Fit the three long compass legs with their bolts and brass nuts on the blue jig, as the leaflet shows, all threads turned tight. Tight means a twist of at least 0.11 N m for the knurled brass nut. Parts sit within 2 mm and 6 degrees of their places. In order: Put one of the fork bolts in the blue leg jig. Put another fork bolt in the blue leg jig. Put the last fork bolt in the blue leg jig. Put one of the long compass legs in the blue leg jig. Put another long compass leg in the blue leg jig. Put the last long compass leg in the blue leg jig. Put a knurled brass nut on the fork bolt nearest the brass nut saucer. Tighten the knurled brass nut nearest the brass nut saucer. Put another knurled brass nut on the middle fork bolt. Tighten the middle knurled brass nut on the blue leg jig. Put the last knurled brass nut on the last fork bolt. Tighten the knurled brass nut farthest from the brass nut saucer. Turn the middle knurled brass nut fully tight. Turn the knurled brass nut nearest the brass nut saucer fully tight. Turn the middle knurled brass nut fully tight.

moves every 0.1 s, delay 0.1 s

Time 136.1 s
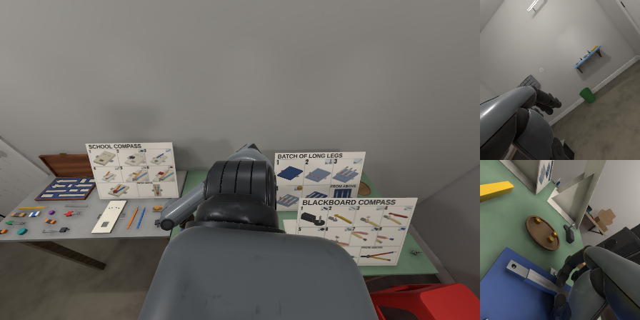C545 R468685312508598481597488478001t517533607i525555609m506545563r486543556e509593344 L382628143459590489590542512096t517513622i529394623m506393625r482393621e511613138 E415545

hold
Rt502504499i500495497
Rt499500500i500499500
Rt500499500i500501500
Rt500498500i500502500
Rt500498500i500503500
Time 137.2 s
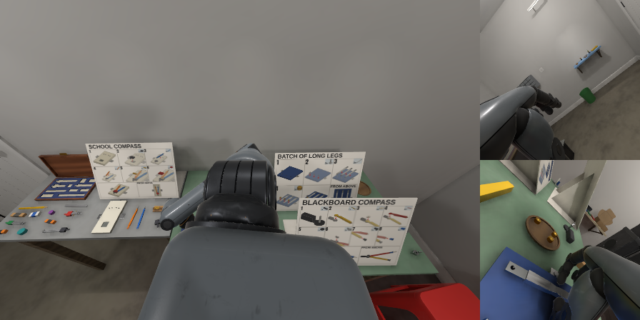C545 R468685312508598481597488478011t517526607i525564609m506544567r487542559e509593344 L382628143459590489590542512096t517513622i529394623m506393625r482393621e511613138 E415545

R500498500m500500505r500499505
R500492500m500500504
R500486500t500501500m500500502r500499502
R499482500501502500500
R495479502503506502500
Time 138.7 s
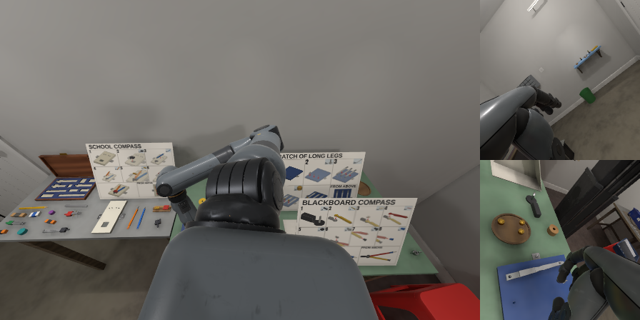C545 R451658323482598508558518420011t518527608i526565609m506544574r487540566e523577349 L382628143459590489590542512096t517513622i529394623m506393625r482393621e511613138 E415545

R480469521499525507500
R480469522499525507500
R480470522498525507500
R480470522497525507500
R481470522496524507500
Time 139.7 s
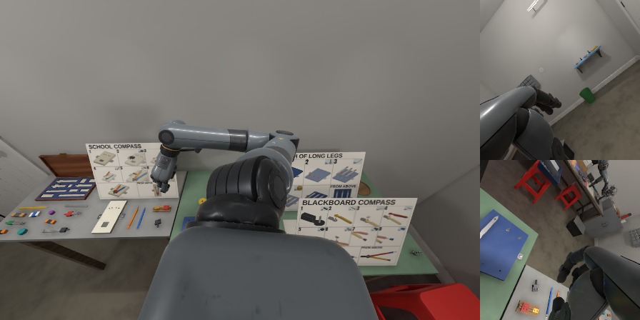C545 R428623348472594521461509408011t518527608i526565609m506544574r487540566e534580343 L382628143459590489590542512096t517513622i529394623m506393625r482393621e511613138 E415545

R483469521495524508500
R484470521496522508500
R485472521498520508500
R488476518500517507500
R492482513501512505500
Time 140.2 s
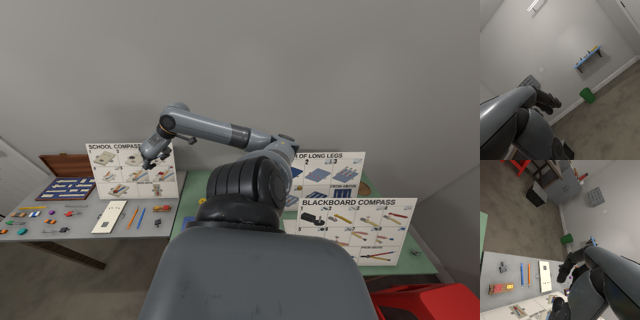C545 R420607359469591526427495432011t518527608i526565609m506544574r487540566e533582343 L382628143459590489590542512096t517513622i529394623m506393625r482393621e511613138 E415545

R495489508501507503500
hold
hold
hold
L500499500
L499496501500501501500
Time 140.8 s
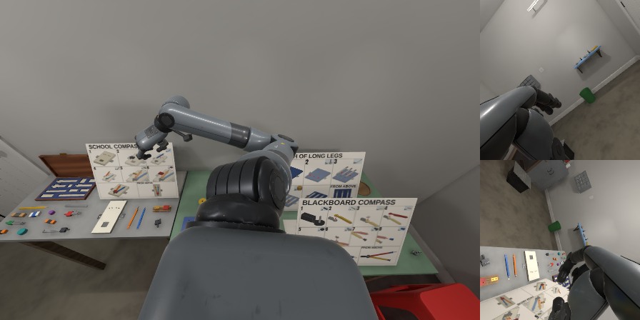C545 R418603362468590530422492438011t518527608i526565609m506544574r487540566e533582343 L382628143459590489590542512096t517513622i529394623m506393625r482393621e511613138 E415545

L496491502499503501500e496494488
L494485504499504502500e493488478
L493480507499506503500e491483472
Re502497501 L492477510498508503500e489478468
L492474513498509502500e486472465
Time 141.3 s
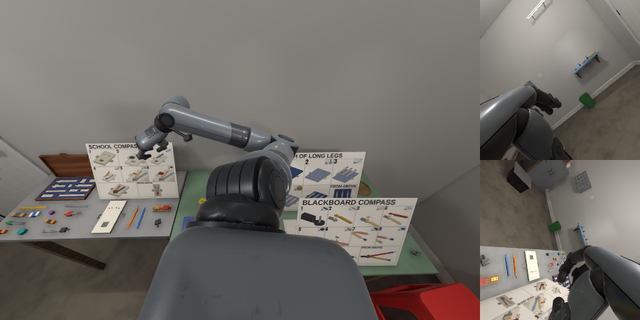C545 R418603362468590530422493438011t518527608i526565609m506544574r487540566e533582343 L379621146455589491589546504096t517513622i529394623m506393625r482393621e507605127 E415545

L493473516498510501500e484467464
L495475519498510500500e483463466
L498478520498510500500e483460469
L500481520497510499500e484459473
L502485519497509498500e484460478
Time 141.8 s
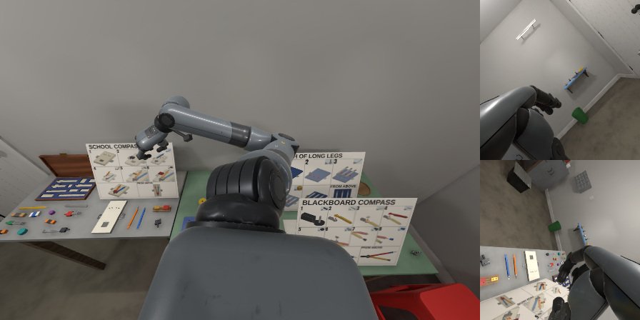C545 R418603362468590530422493438011t518527608i526565609m506544574r487540566e533581343 L377608155453588495588546486096t517513622i529394623m506393625r482393621e498586109 E415545

L503488516498507498500e486463483
L503492513498506497500e489469487
L503495510498504497500e491475491
L502497506e494484495
L501498502500501500500
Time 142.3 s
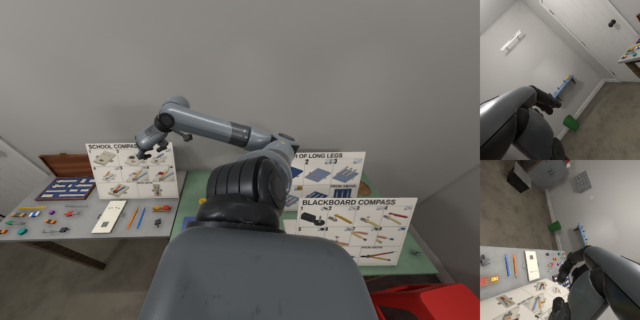C545 R418603362468590530422493438011t518527608i526565609m506544574r487540566e533581343 L379603162456590495587541474096t517513622i529394623m506393625r482393621e493571103 E415545

hold
hold
hold
B500500499
B498500494
B495500486
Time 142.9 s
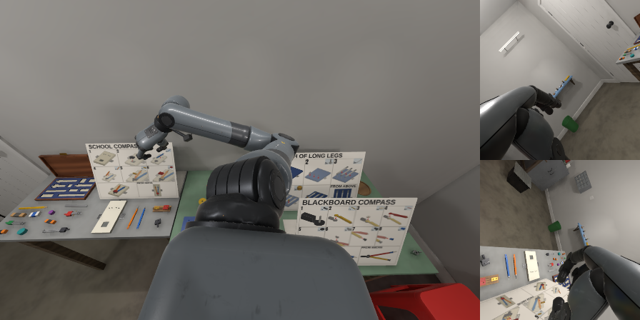C545 R418603362468590530422493438011t518527608i526565609m506544574r487540566e534581343 L379603163456590496587541474096t517513622i529394623m506393625r482393621e493570103 E415545

B491500475
R503499501500500501500 L501499501 B488500465
L502499502 B485501456
L501499502 B482501448
B480501442
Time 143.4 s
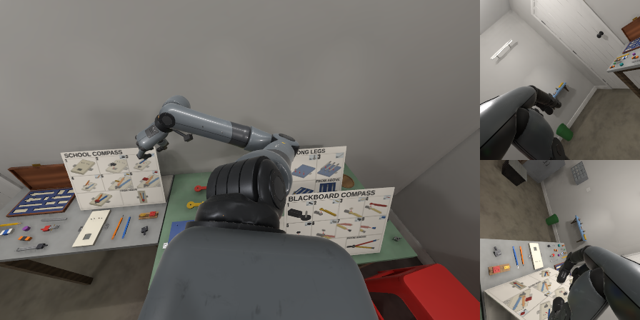C545 R418603362468590530422492438011t518527608i526565609m506544574r487540566e537582342 L379603163456590496587541474096t517513622i529394623m506393625r482393621e491570104 E415545

R501500500 B477501436
B475502429
R502499500 L501499500500501500500 B473502424
B472502421
B472502420
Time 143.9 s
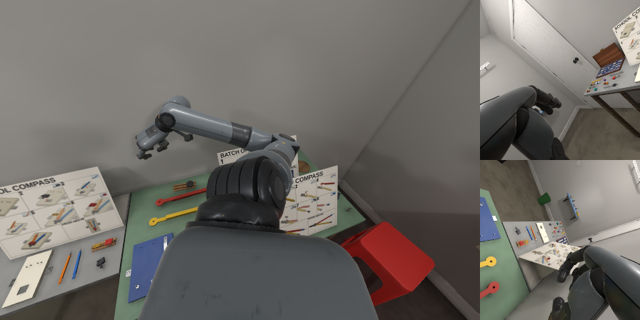C545 R418603363468590530422492438011t518527608i526565609m506544574r487540566e539582342 L378603163456590496587541473096t517513622i529394623m506393625r482393621e490570103 E415545

B471502418
R500500499 B471503418
B471503419
B472503422
B474502428
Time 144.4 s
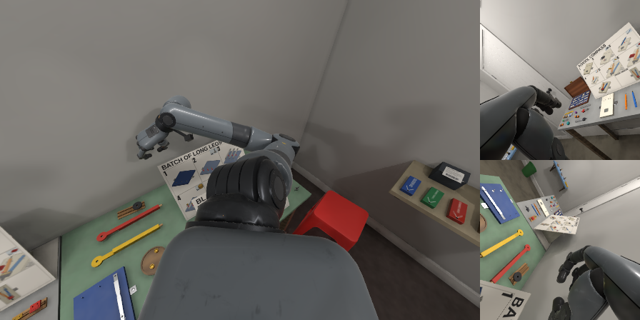C545 R418603363468590530422492438011t518527608i526565609m506544574r487540566e539582342 L378603163456590496587541473096t517513622i529394623m506393625r482393621e490570103 E415545

B476502433
B477502437
B479502442
B482501450
R499500500 B485501459
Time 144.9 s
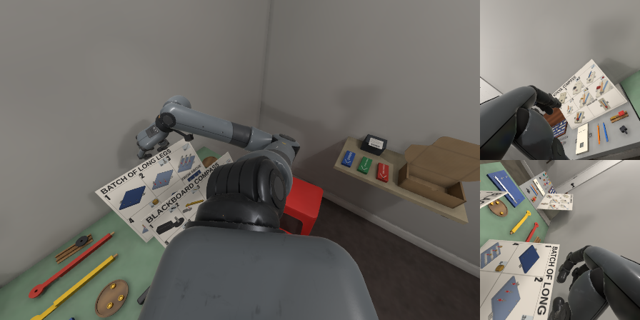C545 R418603363467590530422492438011t518527608i526565609m506544574r487540566e536582342 L378603163456590496587541473096t517513622i529394623m506393625r482393621e491570103 E415545

R498500499 B488501467
L499501498 B492501475
B495501485
R498500499 L500501498500499500500 B498501494
R498500499 B500501495
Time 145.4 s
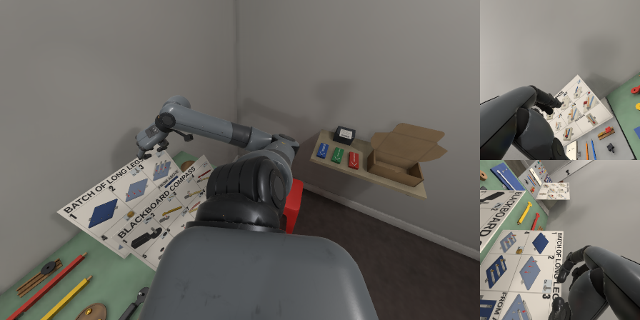C545 R418603362467590530422492438011t518527608i526565609m506544574r487540566e533582343 L378603163456590496587541473096t517513622i529394623m506393625r482393621e492570103 E415545

L499500500 B502501490
B503501482
B505501474
R501500501 L500500501 B506501468
B506501462
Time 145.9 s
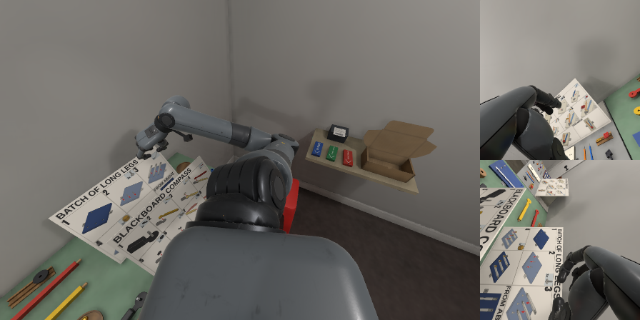C545 R418603362468590530422492438011t518527608i526565609m506544574r487540566e533582343 L378603163456590496587541474096t517513622i529394623m506393625r482393621e492570103 E415545

B507500456
R501500501 L500499501 B509500451
B510500445
B510500439
B511500434
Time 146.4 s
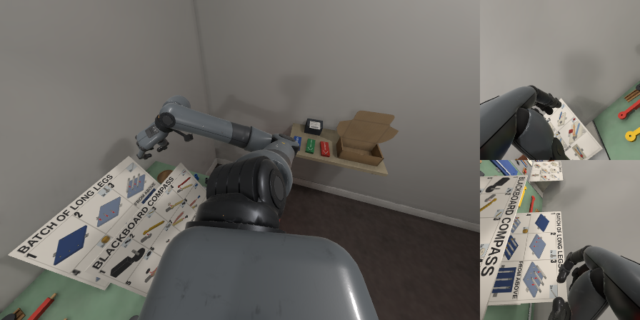C545 R418603363468590530422492438011t518527608i526565609m506544574r487540566e533582343 L378603163456590496587541474096t517513622i529394623m506393625r482393621e492570103 E415545

L500500501500501500500 B512500429
B513500425
R501500500 B514500420
B514499417
B515499413
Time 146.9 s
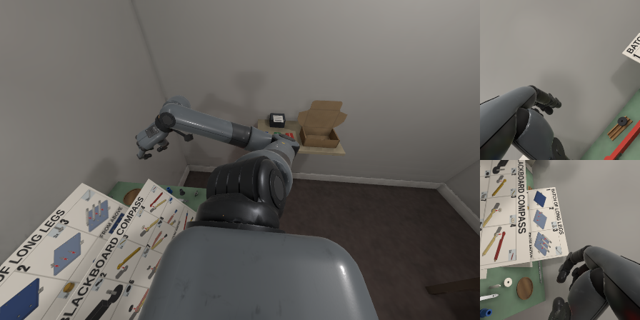C545 R418603363468590530422492438011t518527608i526565609m506544574r487540566e534582343 L378603163456590496587541473096t517513622i529394623m506393625r482393621e492570103 E415545

B515499412
B516499411
R500500501 B516499409
B516499408
L500500501 B516499407
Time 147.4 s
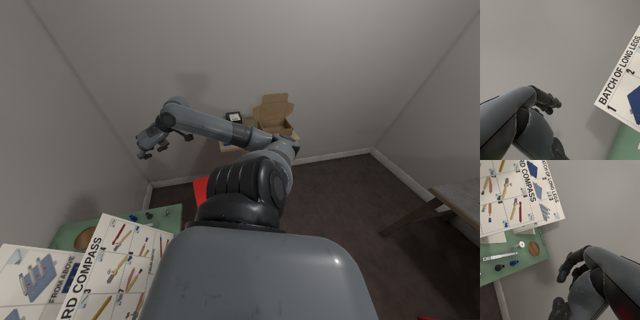C545 R418603363468590530422492438011t518527608i526565609m506544574r487540566e537582342 L378603163456590496587541473096t517513622i529394623m506393625r482393621e487570104 E415545

R501500500 B516499408
B516499409
B515499411
B515499413
B515499416
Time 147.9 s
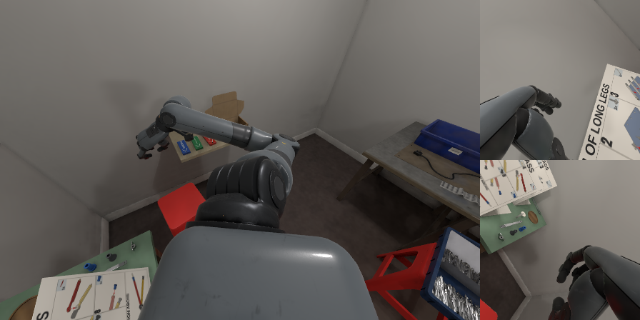C545 R419603363468590530422492438011t518527608i526565609m506544574r487540566e537582342 L378603164456590496587541473096t517513622i529394623m506393625r482393621e487570104 E415545

B514499419
B513499422
R500500500 B513499427
L501499499 B512499433
B511499437
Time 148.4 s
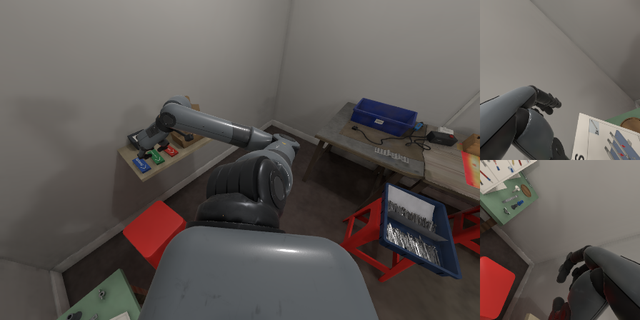C545 R418603363468590530422492438011t518527608i526565609m506544574r487540566e534582343 L378603164456590496587541473096t517513622i529394623m506393625r482393621e492570103 E415545

B511499442
R500499499 B510499448
B508499455
L501500499 B507500461
B506500468
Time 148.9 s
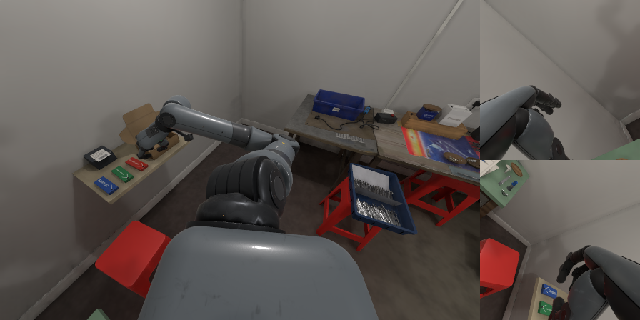C545 R418603362468590530422492438011t518527608i526565609m506544574r487540566e534582343 L378603163456590496587541473096t517513622i529394623m506393625r482393621e492570103 E415545

R500500499 B505500474
B504500481
B502500488
R499499500 L500500499500499500500 B501500495
hold
